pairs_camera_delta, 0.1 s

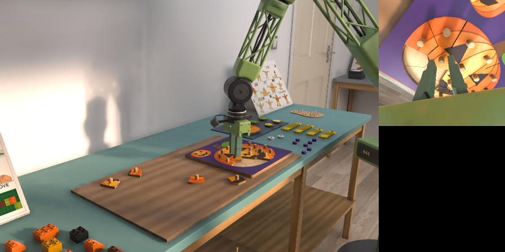R 165 106 1318, 0 96 28, -40 -26 88, 25. Base. Camera 497, 0 -96 -28

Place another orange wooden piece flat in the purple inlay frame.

position x=-5 y=-13 z=-10 rotation rx=+0.0 ry=-0.5 rz=-0.1 | base forward=+0 left=+0 turn_left=+0.0
